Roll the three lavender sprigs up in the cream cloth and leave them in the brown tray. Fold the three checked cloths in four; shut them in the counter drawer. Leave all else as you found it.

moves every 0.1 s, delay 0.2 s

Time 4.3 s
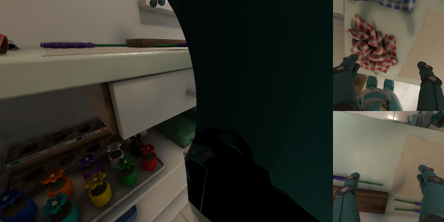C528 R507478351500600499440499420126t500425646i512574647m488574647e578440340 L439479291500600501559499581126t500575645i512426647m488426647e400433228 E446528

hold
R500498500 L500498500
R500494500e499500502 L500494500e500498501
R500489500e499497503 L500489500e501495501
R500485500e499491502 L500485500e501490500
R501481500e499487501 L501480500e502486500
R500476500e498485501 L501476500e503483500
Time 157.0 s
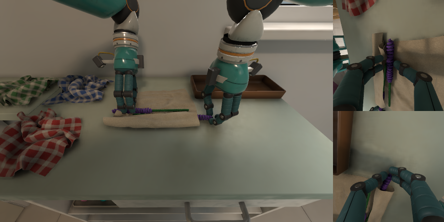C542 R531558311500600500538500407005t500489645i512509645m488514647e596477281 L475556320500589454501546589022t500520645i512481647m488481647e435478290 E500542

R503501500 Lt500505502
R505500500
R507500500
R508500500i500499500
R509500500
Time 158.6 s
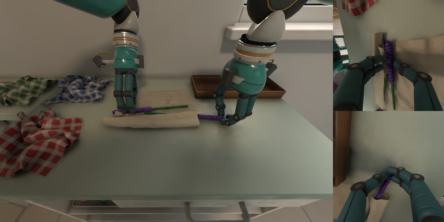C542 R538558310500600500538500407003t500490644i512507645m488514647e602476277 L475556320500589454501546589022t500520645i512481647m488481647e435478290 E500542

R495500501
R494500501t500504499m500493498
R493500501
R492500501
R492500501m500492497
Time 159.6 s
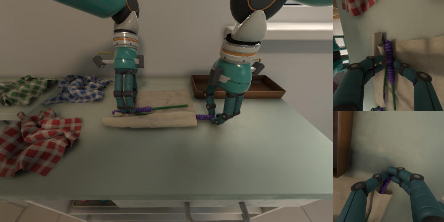C542 R532558311500600500538500407002t500490645i512506645m488513647e597477280 L475556320500589454501546589022t500520645i512481647m488481647e435478290 E500542

R491500501
R492500501
R493500501
R494500501
R495500501
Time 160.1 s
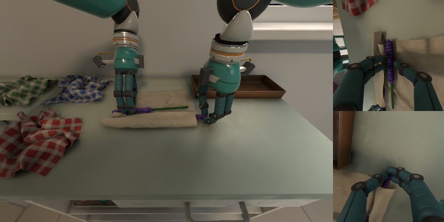C542 R527558311500600500538500407001t500491645i512506645m488513647e593478282 L475556320500589454501546589022t500520645i512481647m488481647e435478290 E500542

R496500501
hold
hold
Lt500504501
hold
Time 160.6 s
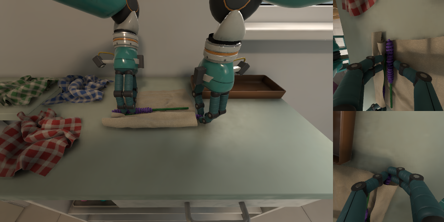C542 R525558312500600500538500407001t500491645i512506645m488513647e591479283 L475556320500589454501546589022t500520645i512481647m488481647e435478290 E500542

hold
hold
hold
hold
hold
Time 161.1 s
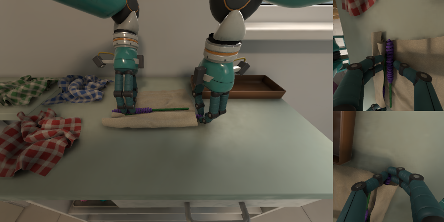C542 R525558312500600500538500407001t500491645i512506645m488513647e591479283 L475556320500589454501546589022t500520645i512481647m488481647e435478290 E500542

hold
Lt500505502
hold
hold
Rt500503499m500495498
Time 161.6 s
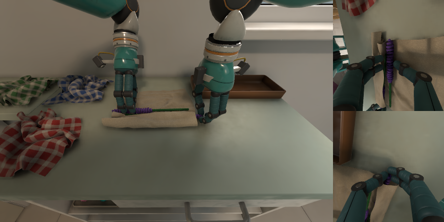C542 R525558312500600500538500407001t500491645i512506645m488512647e591479283 L475556320500589454501546589022t500520645i512481647m488481647e435478290 E500542

Rt500501500m500499500
Rt500499500i500501500m500501500
Rt500497500i500503500m500503500
R501500500t500496500i500505500m500504500
Rt500496500i500505500 Lt500505501
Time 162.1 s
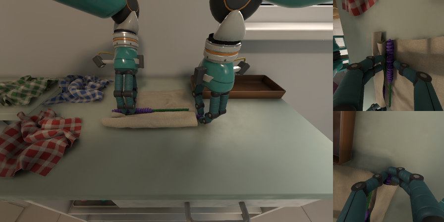C542 R525558312500600500538500407002t500490645i512506645m488513647e591479283 L475556320500589454501546589022t500520645i512481647m488481647e435478290 E500542

Rt500496500i500505501m500502500
Rt500497500i500505501m500499500
Rt500493500i500508501m500503499
Ri500507501m500503500
Ri500506501
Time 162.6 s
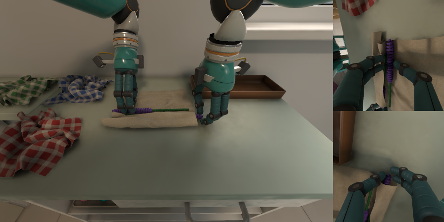C542 R525558312500600500538500407012t500485645i512512645m488517647e591479283 L475556320500589454501546589022t500520645i512481647m488481647e435478290 E500542

hold
hold
hold
R500495500t500498501i500502500m500502500 L500499499t500505502
R500490500500501500500t500497501i500504500m500504500 L500495499502500500500i500499500m500499500
R500485501500502500500t500497500 L500490499504500500500
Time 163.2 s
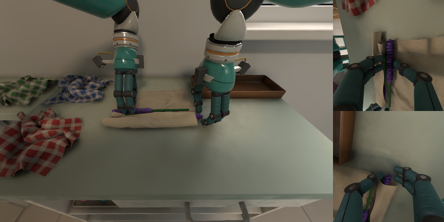C542 R525558312500600500538500407023t500479645i512520647m488519647e591479283 L475556320500589454501546589022t500520645i512481647m488481647e435478290 E500542

R500484500500503500500t500497500i500504500m500504500 L500488499504500500500t500501500
R500486499500503500500t500497500 L501490499505500500500t500497499
R500491500500503500500t500497500i500503500m500503500 L502493498506500500500t500498499i500499500m500499500
R499495500500503500500 L501496498506500500500t500498499
R497499499500504500500t500497500i500502500m500502500 L500499497507500500500i500498500m500499500
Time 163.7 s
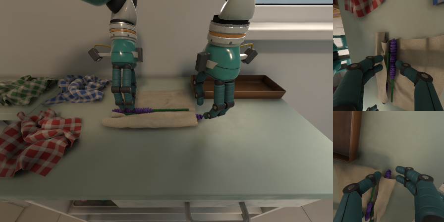C542 R525551311500600501534501406032t500475646i512524647m488524647e593475283 L476551319500592460501540592027t500524647i512480647m488480647e429473290 E500542

R495501499501505500500t500498500 L501500495509500500500m500499500
R493501499503505501500t500498500i500502500m500502500e496498502 L501499493510500500500t500501500m500498500e485485497
R490500498503506501500 L501499492511500500500
R489500497503507501500t500498500i500502500m500502500 L501499491512500500500t500502500i500499500
R488501496504507500500 L501500491513500499500m500499500
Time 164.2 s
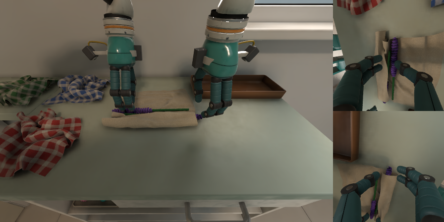C542 R523550311499600503527503404038t500472646i512527647m488527647e592474283 L476550317499597475501525597026t500522646i512478647m488479647e422467289 E500542

R487501497505507501500t500498500i500502500m500502500 L501500490513500499500t500502500i500498500m500499500
R486501497505507501500 L501500489513500500500m500499500
R486501497504507501500t500498500i500502500m500503500 L502500490513500500500t500502500i500498500m500498500
R486500497504506500500i500502500 L502500490513500500500
R487500497505506501500t500498500i500503500 L501501490512500500500i500498500m500498500
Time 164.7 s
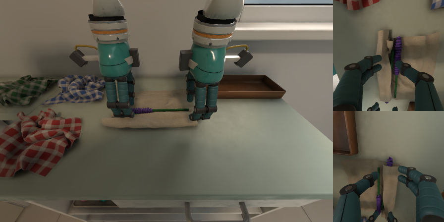C542 R516550310499599511513511402042t500470646i512529647m488529647e588475285 L477550313500600499501501600030t500525646i512477647m488477647e415460287 E500542

R487501496505506501500t500498500i500502500m500502500 L501500491511500500500
R488501497504506501500t500498500i500502500m500502500 L501500492510500500500t500501500
R490500498503505500500t500498500 L501500493508500500500m500499500
R493500499502503500500 L501501494506500500500t500501500
R496501499501502500500i500501500 L500501497504500500500
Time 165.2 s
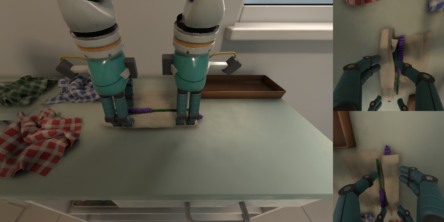C542 R509550308500598519502519402047t500467646i512532647m488532647e582477286 L478550308500598522501478598034t500526646i512475647m488475647e413458286 E500542

hold
R500500500
hold
R500500500 L500500500499500500500
R500502500499500500500 L500502500498500500500
R500505499498500500500t500501500i500499500m500499500 L501503501497500500500i500499500
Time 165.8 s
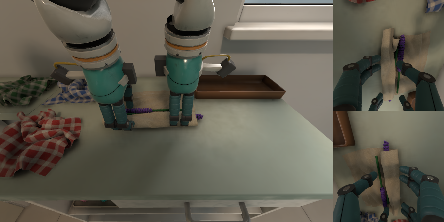C542 R507550308501598521498521402049t500466646i512533647m488533647e580477287 L478550307500596528501472596035t500527646i512475647m488474647e412458286 E500542

R500507499497500500500 L501506501496500500500
R500508499497500500500 L501507502495500500500
R500509499497499500500t500501500i500499500 L500507501496500500500e503501501
R500508499497500500500 L500507501497500500500
R500508500498500500500 L500507501498500500500
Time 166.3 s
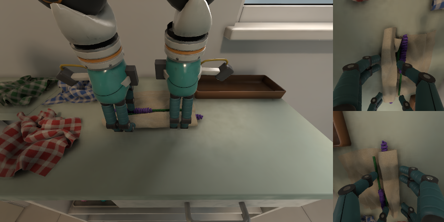C542 R507553308500599517498517402048t500467646i512532647m488532647e579479287 L478552307500598522501478598036t500527646i512474647m488474647e413459286 E500542

R500508500 L500508500
R500506500499500500500 L500507500
R500504500 L500505500
R500503500
L500501500
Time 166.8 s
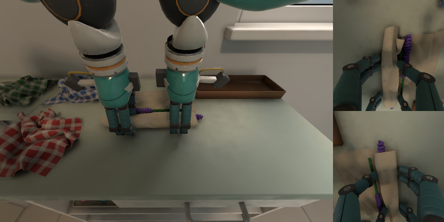C542 R507557307501599514499514401047t500467646i512532647m488532647e579481286 L478556308500598519501481598036t500527646i512474647m488474647e414461287 E500542

Li500500499
hold
Rm500499500 Lt500499500i500502500m500501500
R500500501t500504499i500497499m500497499 Lt500495499i500504499m500504499
Ri500496499m500496499 L500500501
R500500501501500500500t500505499 Lt500495499i500504499m500504499
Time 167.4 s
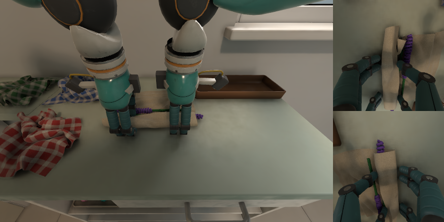C542 R507558307500599513499513401047t500467646i512532647m488532647e579482286 L478557308500598519501481598035t500527646i512474646m488474647e414462287 E500542

R500500501i500497500m500497500 L500500501501500500500t500497499i500503500m500503500
R500500501501500500500t500502501 L500500501t500497499
R500500502501500500500t500503501i500496501m500496501 L500500501501500500500i500502500m500502500
R500500502501500500500t500503501m500496501 L500500502502500500500t500498500i500502500m500502500
R500500501501500500500t500505500i500496500m500496500 L500501502t500498500i500502500
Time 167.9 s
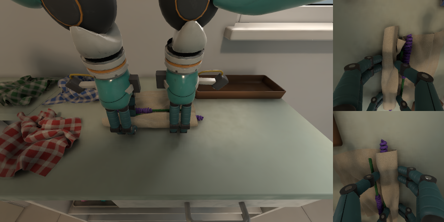C542 R507558308500599515499515401038t500472645i512527646m488527646e579482286 L478557308500598519501481598025t500521644i512479646m488479646e414462287 E500542

R500500501501500500500t500505500i500495500m500495500 L500501501501500500500m500502500
R500500501501500500500t500505500i500495500m500494500 Lt500498500i500502500
R500500501501500500500t500505500i500495500 L500500501501500500500m500502500
R500501501501500500500t500505500i500495500m500494500 Li500502500
Rt500506500i500495500m500494500 Lt500499500m500502500
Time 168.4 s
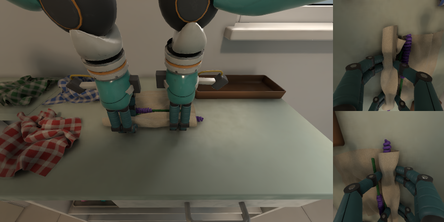C542 R507558309500599516498516401027t500478646i512522647m488522647e579482286 L478557309500598522501478598020t500518644i512481646m488481646e414462287 E500542

Rt500501500i500494500m500494500 Lt500498500i500502500
Rt500505498i500497499m500496498 Lm500502500
Rt500507498i500495499m500494498
Rt500508498 Li500503499
Lt500497499
